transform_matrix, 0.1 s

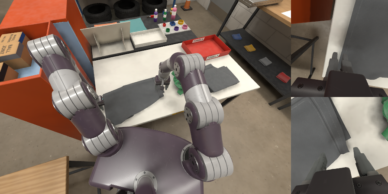R 515 0 92, 3 0 -100, 23 -97 0, 67. L 269 384 77, 1 0 -100, 53 -85 0, 12. Base. Head 12 60. Camera 8 16 816, 49 10 -87, 20 -98 0
right matrix: 0.972 0.235 0.027 0.515 0.234 -0.972 0.004 0.000 0.027 0.002 -1.000 0.092; gripper: 0.067
left matrix: 0.849 0.528 0.005 0.269 0.528 -0.849 -0.001 0.384 0.004 0.004 -1.000 0.077; gripper: 0.012
base: 0.000 0.000 0.000
head: 0.202 1.049

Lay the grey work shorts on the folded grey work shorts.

right matrix: 0.964 0.264 0.034 0.496 0.263 -0.965 0.015 0.016 0.036 -0.005 -0.999 0.091
left matrix: 0.849 0.528 0.005 0.296 0.528 -0.849 -0.003 0.373 0.003 0.005 -1.000 0.078; gripper: 0.021
head: 0.200 1.048
